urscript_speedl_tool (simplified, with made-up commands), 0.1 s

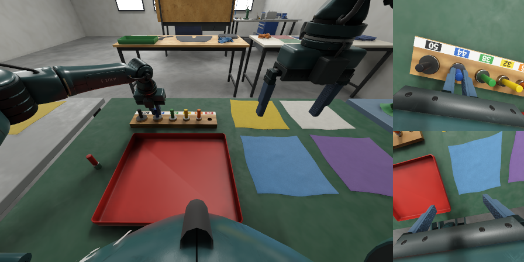R 201 172 253, 0 100 0, 100 0 0, 110. L -181 363 515, 0 96 27, 100 0 0, 16. Base. Head 0 43. Camera 431, 0 68 73, 100 0 0

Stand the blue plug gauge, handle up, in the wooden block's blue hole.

right: speedl(in_tool([0.000, 0.000, 0.000, 0.00, 0.00, 0.00]), a=5)
right: rq_move(0)
left: speedl(in_tool([-0.004, 0.001, 0.020, 0.00, 0.00, 0.00]), a=5)
left: rq_move(232)
set_base([0.000, 0.000, 0.00])
set_head([0.00, 0.00])
